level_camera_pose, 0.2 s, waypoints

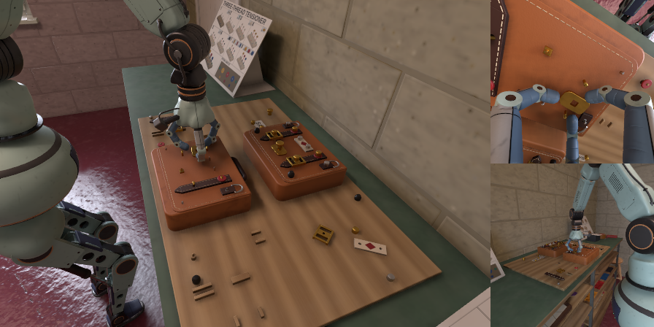R -107 430 578, 0 100 0, -32 0 95, 42, tips 0 -29 132, 25 15 133, -25 14 132. Base. Camera 503, 2 63 78, 100 -3 0
R473607394500600500468500595042t500500500i500500500m500500500 B500500500

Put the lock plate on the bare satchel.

R473609394500600500469500595042i501500500m499501500
